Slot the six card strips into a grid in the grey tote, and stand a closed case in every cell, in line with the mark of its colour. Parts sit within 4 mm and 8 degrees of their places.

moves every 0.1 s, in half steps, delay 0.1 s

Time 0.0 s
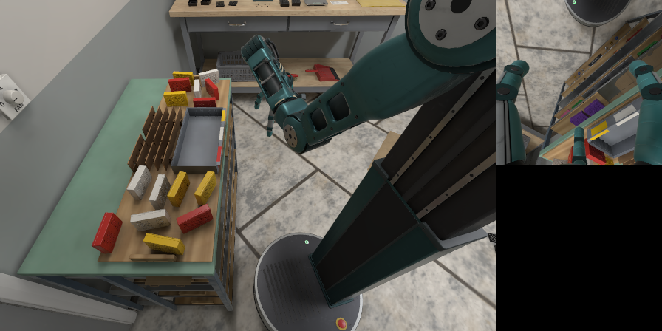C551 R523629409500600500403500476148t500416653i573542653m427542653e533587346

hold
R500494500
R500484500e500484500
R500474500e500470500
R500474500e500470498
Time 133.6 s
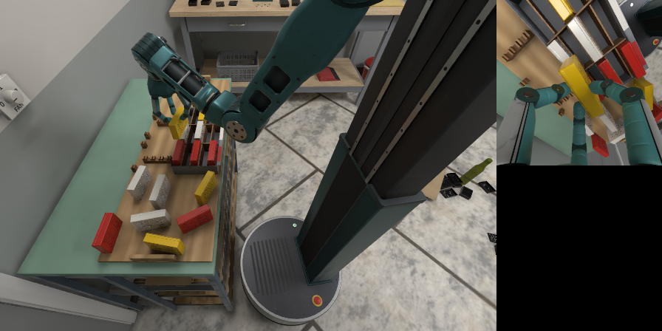C551 R440619403502600499536498407029t500479652i522513652m482511651e498584356

R491512620502484500500
R493518602502486500500
R495520578502488500500
R495520548502492500500
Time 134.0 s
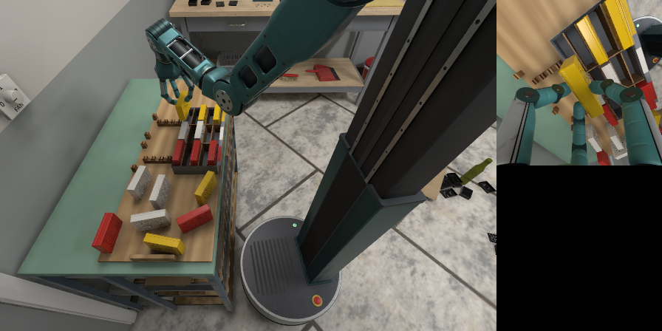C551 R439622429503600499545498411029t500479652i522513652m482511651e493576370

R495518524
R498512508
hold
hold
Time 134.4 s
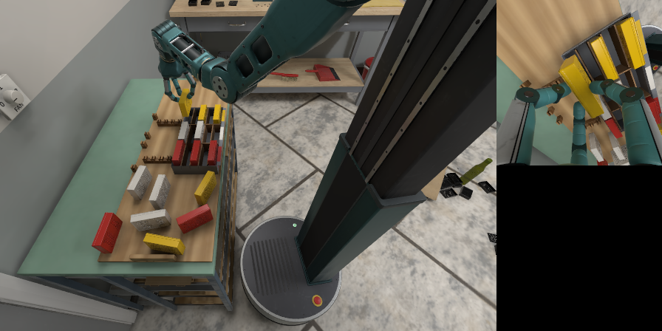C551 R438625436503600500548498412029t500479652i522513652m482511651e492573375

hold
R498510500502498500500
R496520499
R498526498
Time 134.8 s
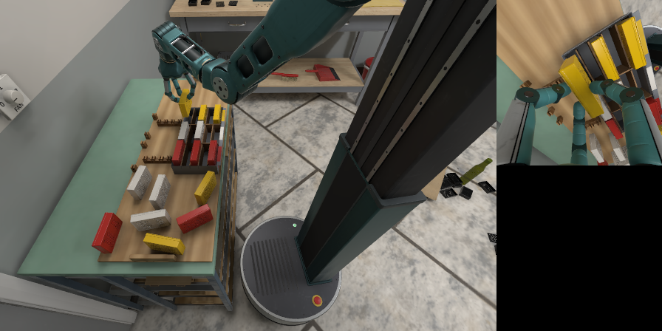C551 R438626436503600501549499413029t500479652i522513652m482511651e492573374

R498528498
R500528500
R500528500502500502500
R500538500
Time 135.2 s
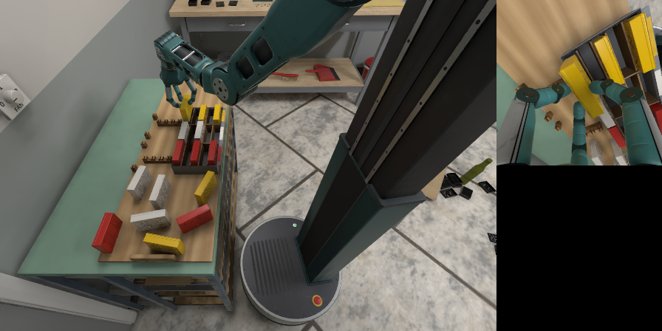C551 R438632435503600501549499413029t500479652i522513652m482511651e492573374

R500548500
R500544500
R500536500
R500522500
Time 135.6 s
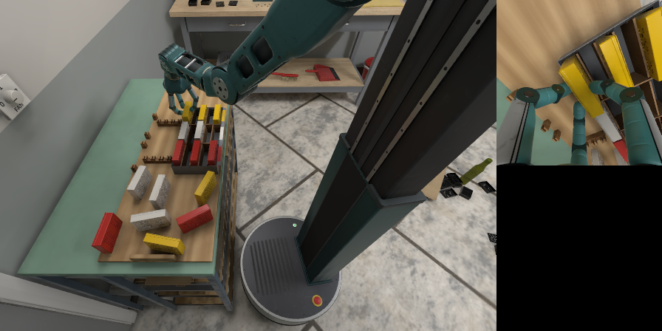C551 R438641436502600501549500413029t500479652i522513652m482511651e492573374

hold
hold
hold
Rt500502499
R500498500t500498500i498499499m499500500
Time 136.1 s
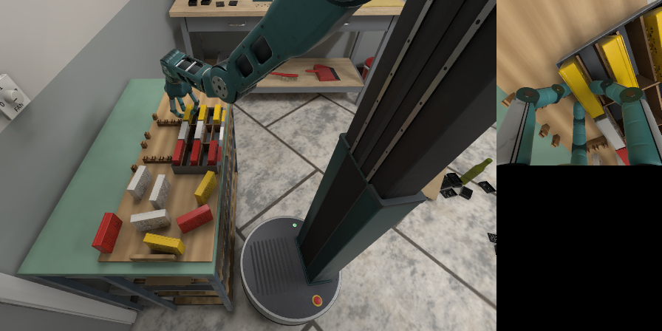C551 R438643436502600502549500413029t500479652i522513652m482511651e492573374

R498498500t500490501i505503500m492505501
R498496500t500485501i510506500m486508501
R498486500t500486500i510506500m486508500
R501476496t500492500m492505500
R505468485498502500500i503502500
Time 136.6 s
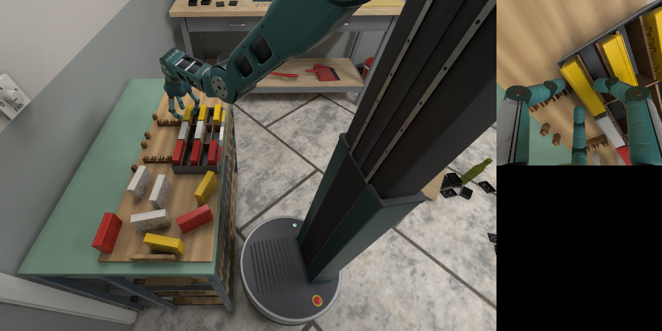C551 R437642436502600502549500413052t500465653i530517652m471517652e492573374

R513464466498508500500
R523470433500514500500
R532484398500520500500
R538492377500524500500
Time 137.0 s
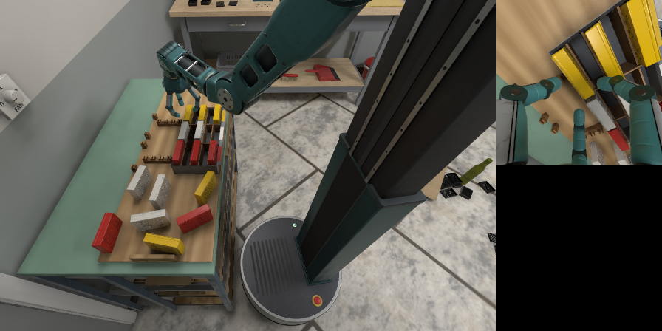C551 R440635428502600501544500410059t500462653i533519652m468519652e496579368

R541496369498524500500
R544500368498524500500
R541502369498522500500
R541504371498518500500
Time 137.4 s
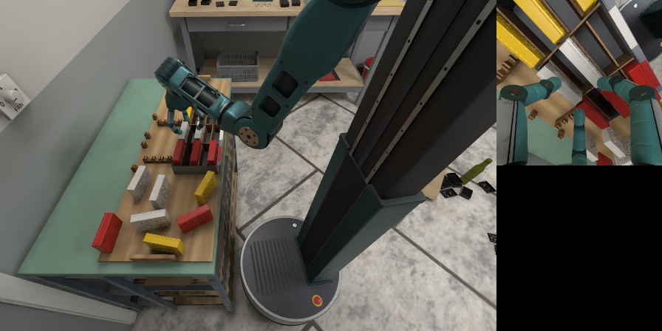C551 R448634401501600501528501404059t500462653i533519652m468519652e508589350

R541506371498514500500
R543508370498512500500
R541510373498508500500
R536514385
